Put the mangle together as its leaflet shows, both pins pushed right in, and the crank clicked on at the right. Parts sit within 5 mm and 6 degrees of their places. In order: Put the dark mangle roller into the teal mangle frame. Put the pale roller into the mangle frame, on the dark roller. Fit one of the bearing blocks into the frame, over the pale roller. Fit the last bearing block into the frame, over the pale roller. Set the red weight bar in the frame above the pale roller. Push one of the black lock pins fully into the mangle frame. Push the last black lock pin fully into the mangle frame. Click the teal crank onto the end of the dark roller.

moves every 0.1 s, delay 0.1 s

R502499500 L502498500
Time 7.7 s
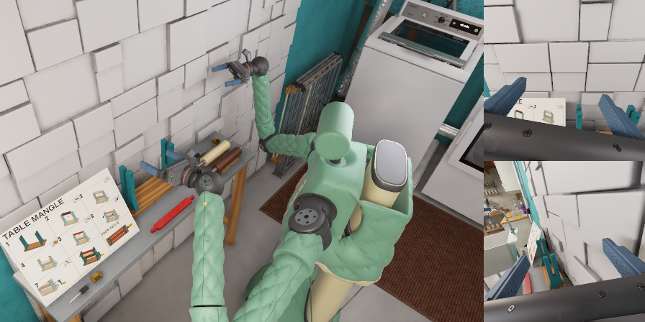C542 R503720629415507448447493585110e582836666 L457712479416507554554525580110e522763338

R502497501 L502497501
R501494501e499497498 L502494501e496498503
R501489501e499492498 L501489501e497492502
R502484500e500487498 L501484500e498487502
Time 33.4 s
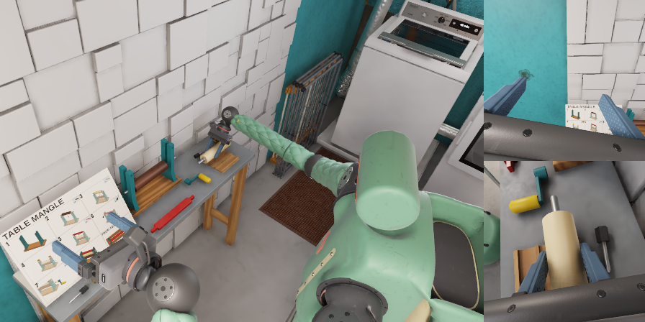C542 R501815606464579449419501558048e621777556 L447652361417507555555525580110e510703219

R500456482e503494504
R496459474e502497502
R492455468e498498502
R486453463e492498501
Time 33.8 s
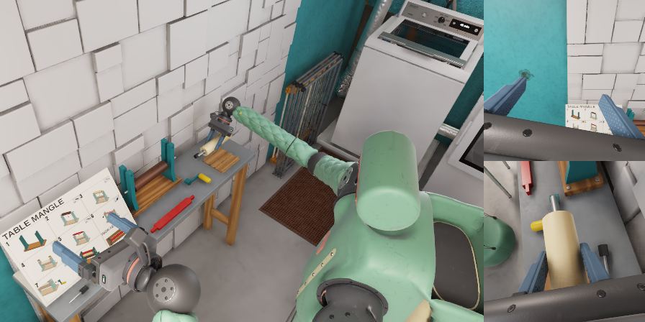C542 R501797599464579450419501559048e625775558 L447652361417507555555525580110e510703218

R481454460e486499501
R476456459e479499501
R473460459e473500500
R469463459e467500499
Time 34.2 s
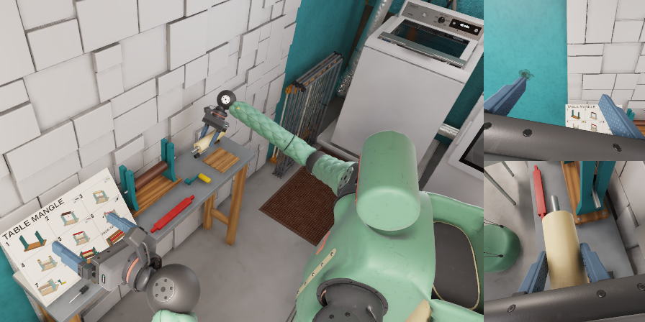C542 R493779583464579450419501559048e621774558 L447652361417507555555525580110e510703219

R467467460e465498500
R464468460e468486508
R463470461e466485507
R461472461501500501500
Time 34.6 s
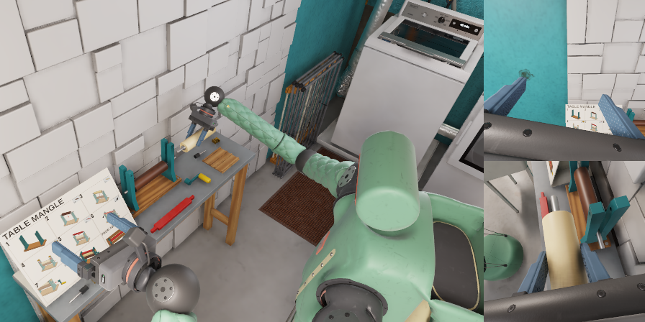C542 R479766566465579449419501558048e610772559 L447652361417507555555525580110e510703219

R459476462
R455479462
R454485465e445500485
R452492468e445501481
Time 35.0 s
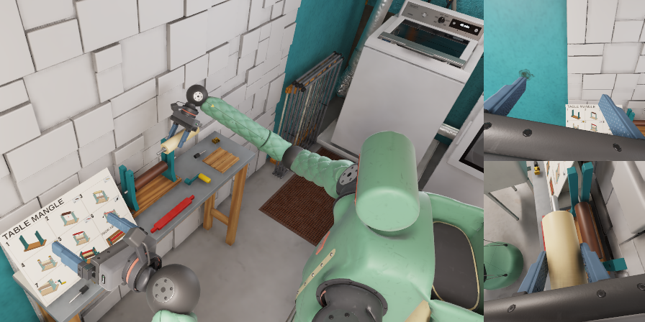C542 R461757550464579450419500558048e592769558 L447652361417507555555525580110e510703219

R452499473e448500481
R457505480e455499482
R464510487
R473513493
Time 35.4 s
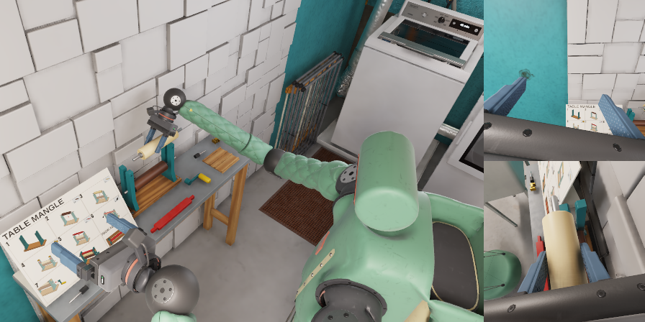C542 R441757538464579450419500558048e573770551 L446652360417507555555525580110e510702218

R484516498
R493516501
R499511501
R501506501
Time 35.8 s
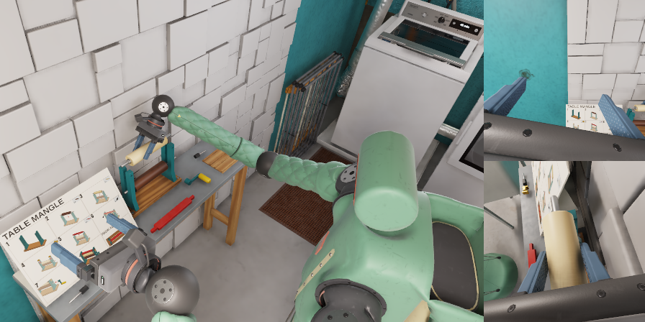C542 R432764535464579450419500558048e567771547 L447652360417507555555525580110e511702218

hold
hold
hold
hold
hold
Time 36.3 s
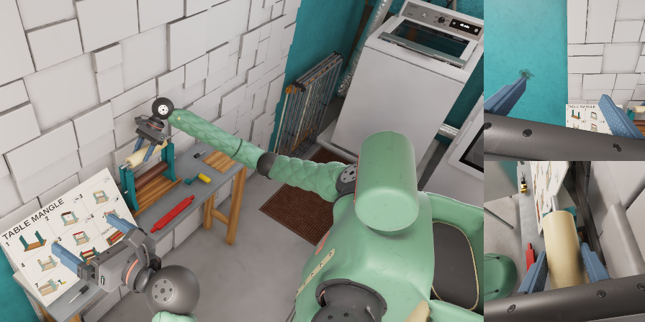C542 R432766535464579450419500558048e567771547 L447652360417507555555525580110e511702218

R503498502
hold
hold
hold
R501504502
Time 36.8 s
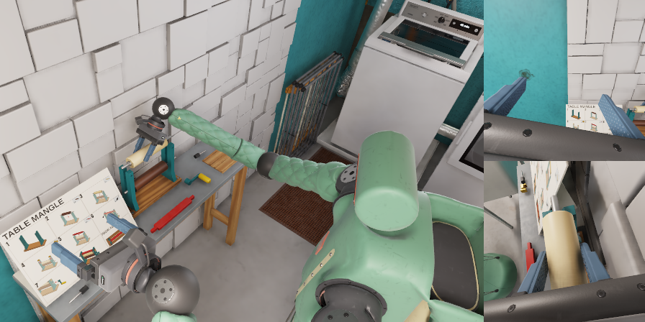C542 R432766536464579450419500558048e568771547 L447652360417507555555525580110e511702218

R501511502
R502514502500500499500
R502514501
R502518501e497508493
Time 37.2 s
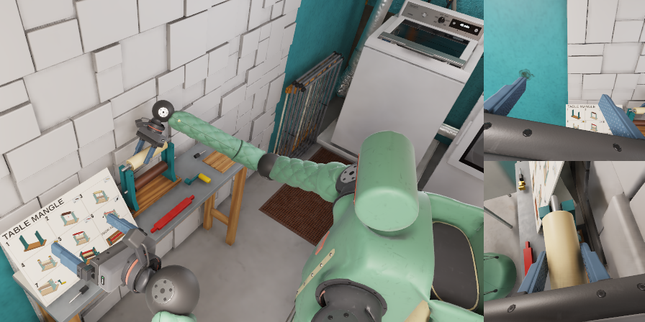C542 R432770536464579450419500558048e569772547 L447652360417507555555525580110e510702218

R502523501
R502527501
R501527500
R502521500
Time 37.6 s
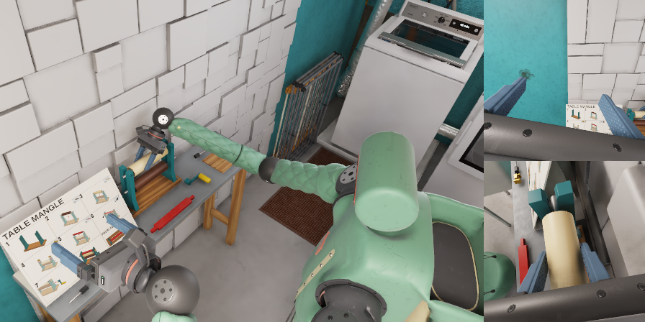C542 R432780537464579450419500558048e570776545 L447652360417507555555525580110e510702218

R502514501
R502509501501500500500
R501506500
hold
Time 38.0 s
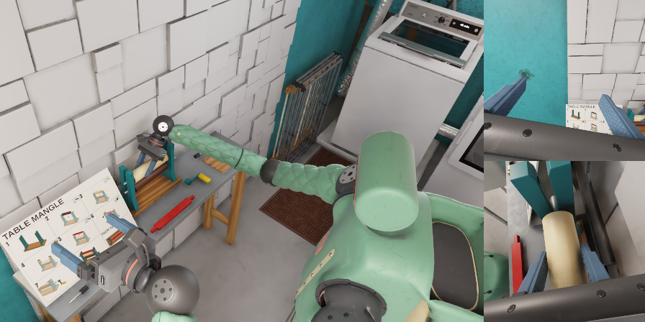C542 R432789536464579450419500558048e572778544 L447652360417507555555525580110e510702218

R502500501
hold
hold
R501498501500500500500
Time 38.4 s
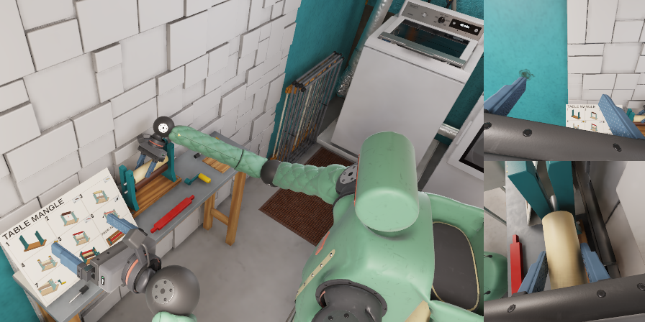C542 R432789536464579450419500558048e572779544 L447652360417507555555525580110e510702218

hold
hold
hold
R501499500500500500521
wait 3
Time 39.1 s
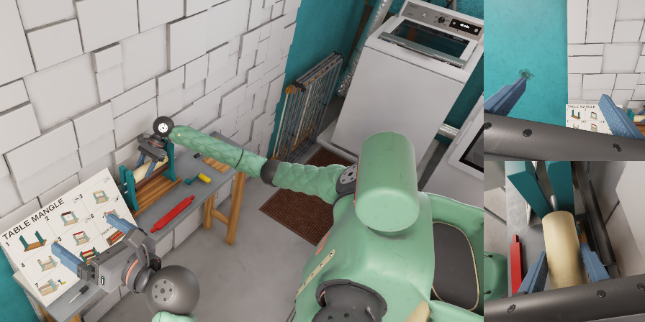C542 R432789537464579450419500558054e572779544 L447652360417507555555525580110e510703218

R502498501
R505491505
R510483511
R513474517500501500500
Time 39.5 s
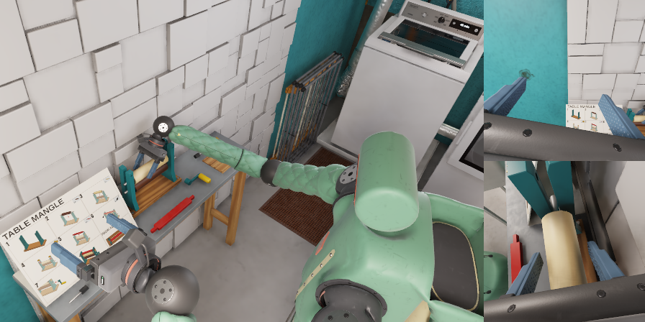C542 R432788537464579450419500558069e573778544 L446652360417507555555525580110e510703218

R516468520500502500500
R519460525501508500500e508488513
R522455530501515499500e514489514
R526456536500521499500e521489516
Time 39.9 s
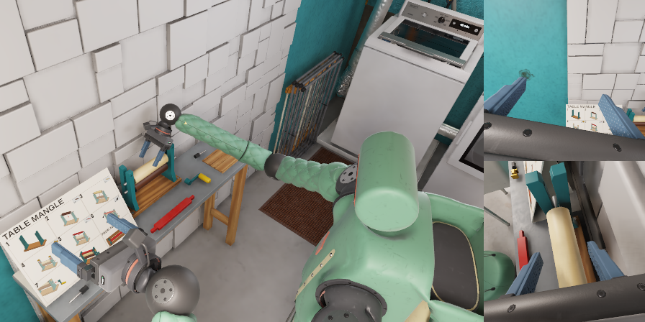C542 R438776545462579452422500562069e577774550 L447652360417507555555525580110e510702218

R530462541500524499500e527489517
R534472545500525499500e532491516
R537481549501526499500e535493514
R537494549500527499500e537497510
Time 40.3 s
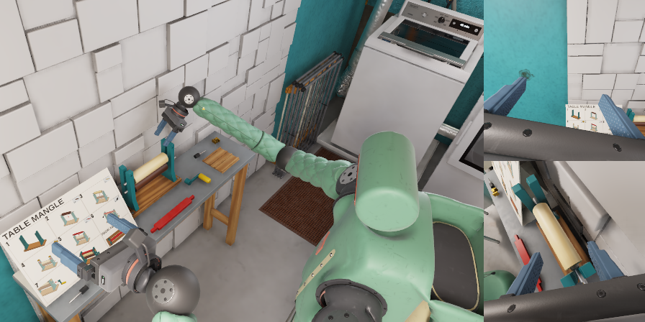C542 R450760563449580468447501585069e591769558 L447652360417507555555525580110e510703218

R538503550500527499500e538499507
R538513549500525498500e537501504
R537519548501524498500e535502502
R536525546501523499500e532505499
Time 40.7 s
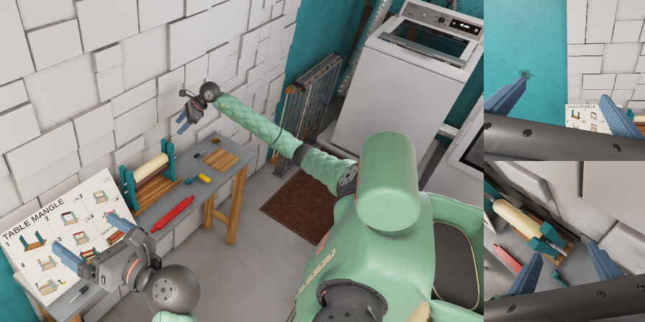C542 R466761584443581490484501599069e609768562 L447652360417507555555525580110e510703218

R535529544500522499500e530506497
R534533541500521499500e525508494
R534535541500521498500e522509493
R533536540500520498500e518510492
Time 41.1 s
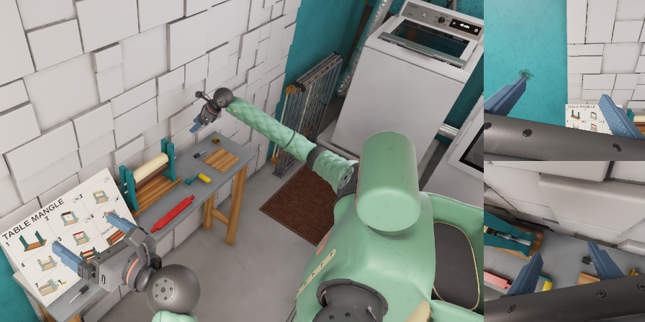C542 R481773604444582509517501599069e624771561 L447652361417507555555525580110e510703219

R533537539501519499500e516511491
R533537539501519499500e513511491
R533537538500519499500e509511491
R531535536500518499500e505511492
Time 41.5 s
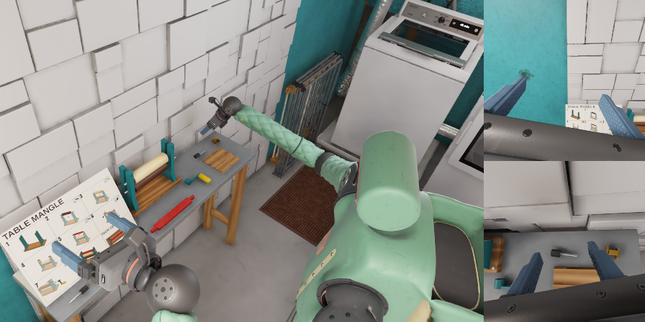C542 R494789621450583524544501590069e633775557 L447652361417507555555525580110e510703219

R529532533501517499500e502510492
R524526527501514499500e499508494
R519519521500511499500e497506496
R514513514500508499500
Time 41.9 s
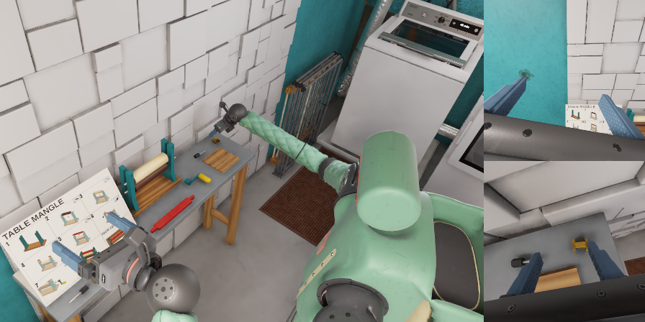C542 R506804636458584535564500577069e637779554 L447651361417507555555525580110e510703219

R509508508501505499500
R505503503
R502499500500501500500
hold
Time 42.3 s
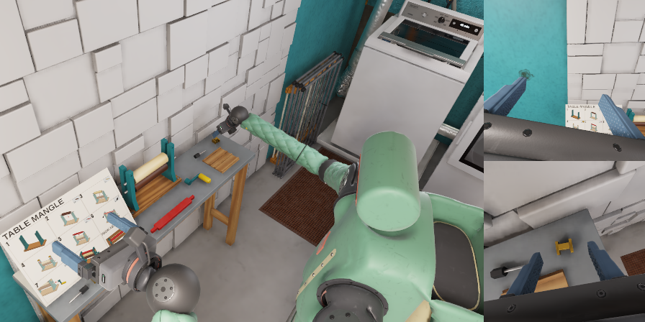C542 R510808641462584539570499571069e637780553 L447652361417507555555525580110e510703219

hold
hold
hold
R500498498
hold
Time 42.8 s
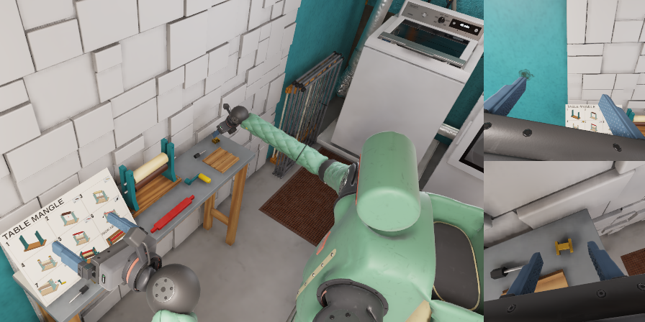C542 R510808641462584539571500571069e637780553 L447652361417507555555525580110e510703219

R500498498
hold
hold
hold
R498506500500500500485
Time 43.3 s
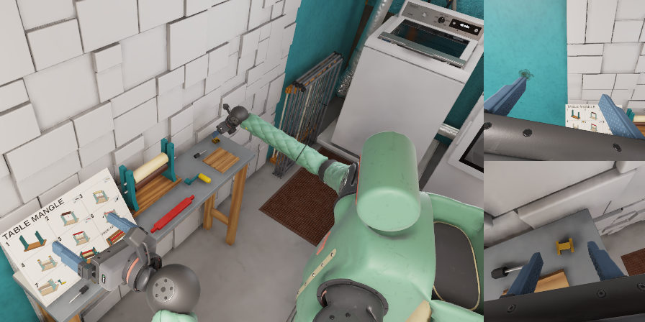C542 R510808640462584539571500571069e637780553 L447652361417507555555525580110e510703219

R496515501
R494521503
R495521504500500501500
R496519503
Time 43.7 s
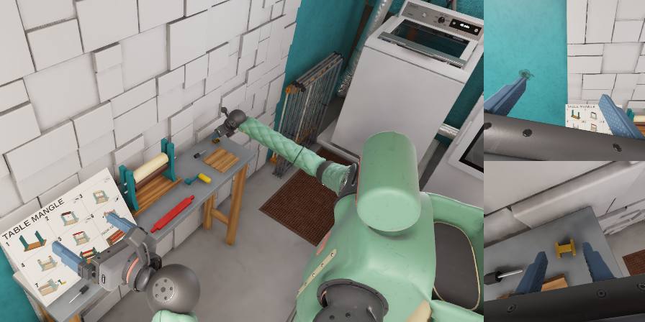C542 R508815642462584538571500571054e635781552 L447652361417507555555525580110e510703219

R497515502
R498510502
R499506501
R500502500
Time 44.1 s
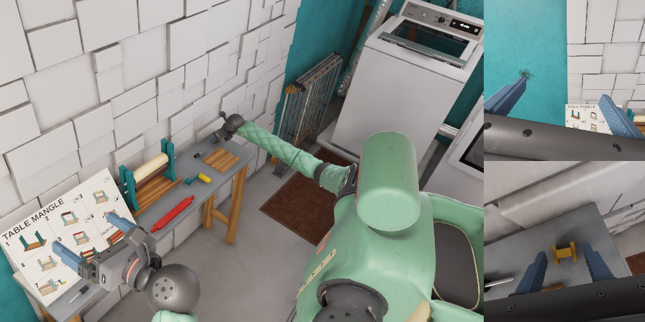C542 R506822643461584538571500571054e632783551 L447652361417507555555525580110e510703219

Re493504497
hold
hold
R501497499501501500460
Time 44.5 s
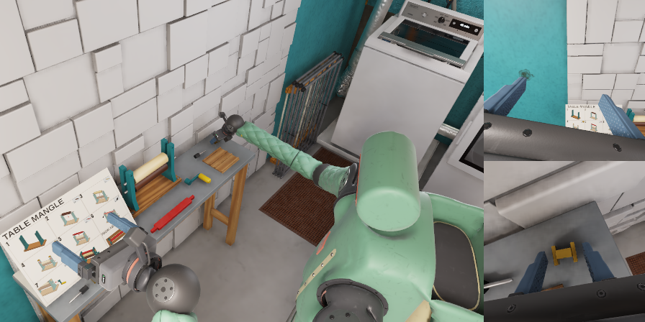C542 R506823643461584538571500571054e631784550 L447652361417507555555525580110e510703219

R501498499500500500460
R500498499500500500460
R500498499500500500467
R500496499
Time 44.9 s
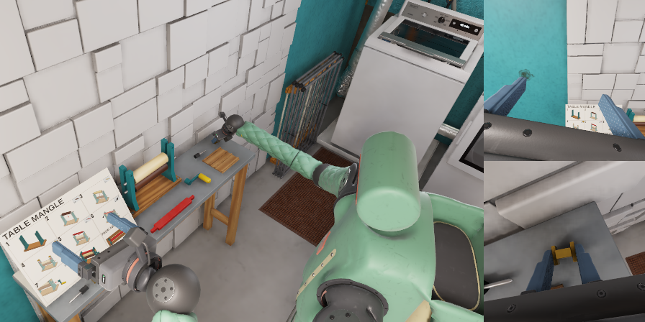C542 R506823643462584539571500570033e631784550 L447652361417507555555525580110e510703219

R501485499
R499472497
R494464490
R488461481500499500500
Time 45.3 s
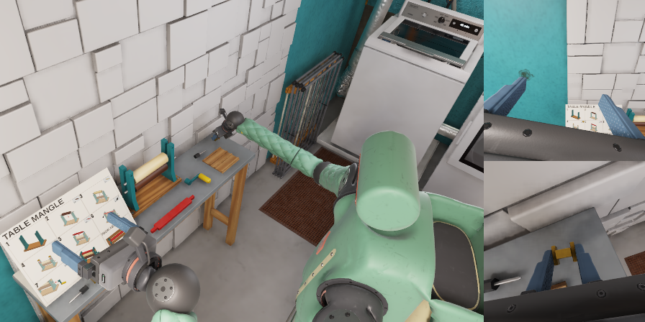C542 R506816642462584539571500571033e632783552 L447652361417507555555525580110e510703219

R481460471500498500500e489497503
R475458463500497500500e484499502
R472461459500497500500e481500502
R472460459500497500500e478499503
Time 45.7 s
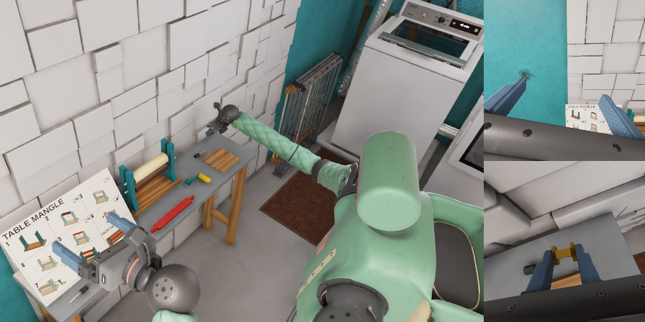C542 R497800630461584537569500573033e629781553 L447652361417507555555525580110e510703219

R471459458500497500500
R471460457500497500500
R471462457500497500500
R471463458500497501500e467499499
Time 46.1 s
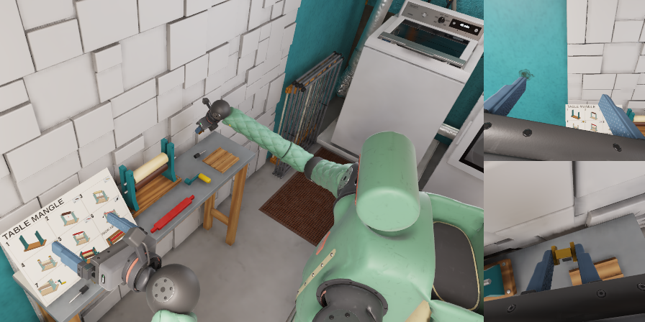C542 R484784612459584536566499575033e621779555 L447652361417507555555525580110e510703219

R471464458500498501500e463500497
R471466457500497500500e461499497
R469466454500497500500e459497498
R469470455500497500500e467485507
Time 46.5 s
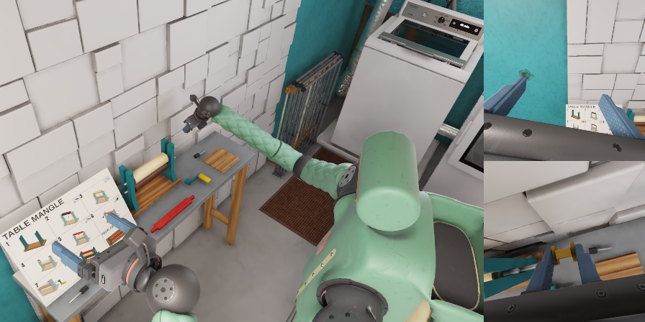C542 R472769594458584535563499578033e608779554 L447652361417507555555525580110e510703219

R470474456e468484507
R474479461499498501500e471484506
R477487465499497501500e476485505
R482492474e480491501
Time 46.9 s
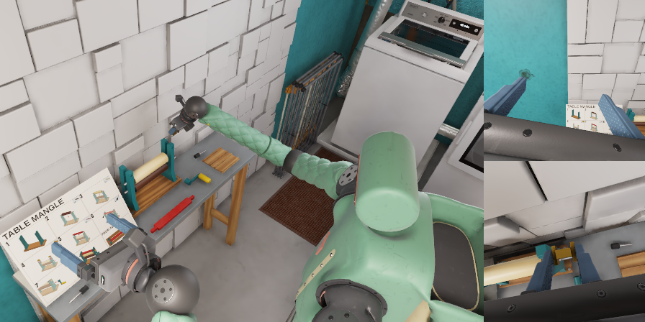C542 R459760575457584533560500580033e596773557 L447652360417507555555525580110e510703219

R488501482500499500500
R492508488
R497509494
R500509497
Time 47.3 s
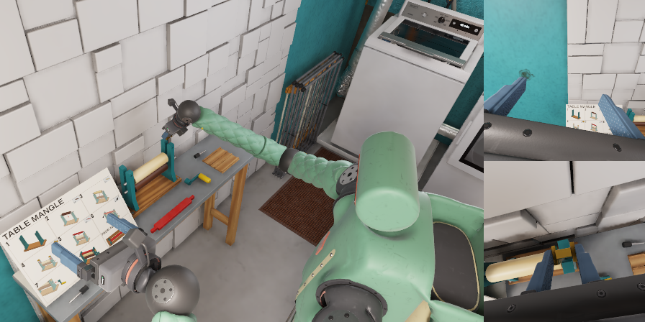C542 R454761568456584533559499581033e591771556 L447652360417507555555525580110e510703219

hold
hold
hold
R501499500
hold
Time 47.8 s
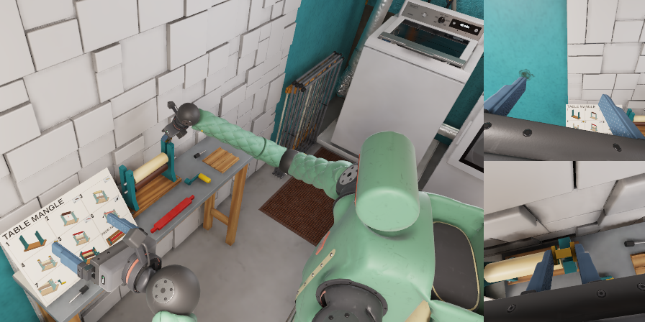C542 R454763568456584533559499581033e591772556 L447652360417507555555525580110e510703218

hold
R502499501
R502499502
hold
hold
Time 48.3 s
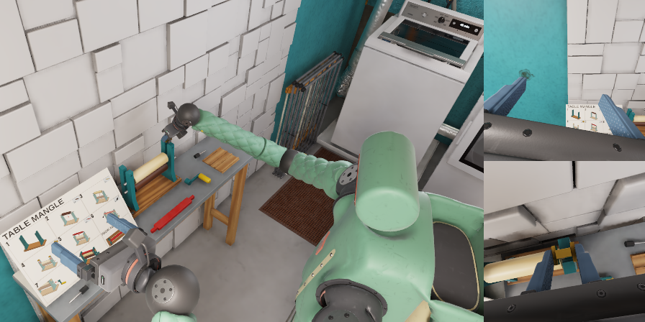C542 R454764568456584533559499581033e591772556 L447652360417507555555525580110e510703218

hold
R503502500500499500500
R504505500499498501500
R503506501
R502505500
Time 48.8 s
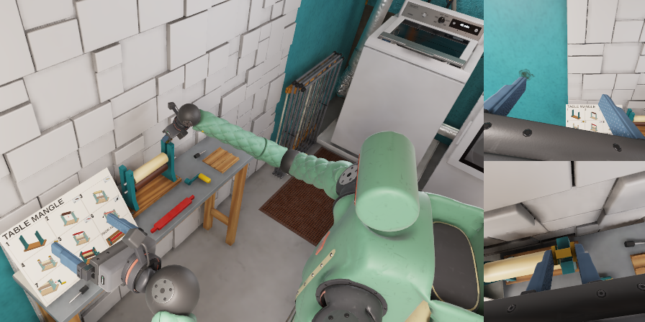C542 R454765568456584532558500581033e593773556 L447652360417507555555525580110e510703219

R500502499
R500500498
R500501499
R501502500
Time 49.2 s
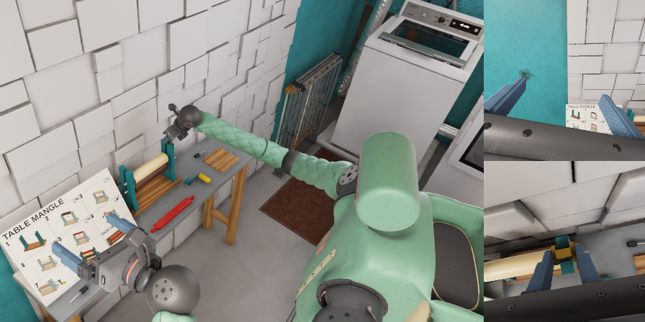C542 R454766568455584531558501582033e593773556 L447652360417507555555525580110e510703219

hold
R502499500
hold
hold
hold
